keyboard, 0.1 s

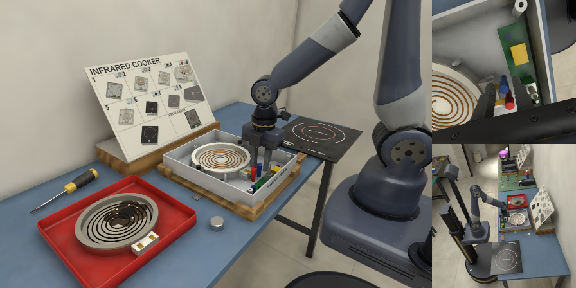R 130 413 683, 0 100 0, 78 0 -63, 30. Base. Camera 466, 0 45 89, 100 0 0

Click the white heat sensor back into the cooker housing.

> r5 e1
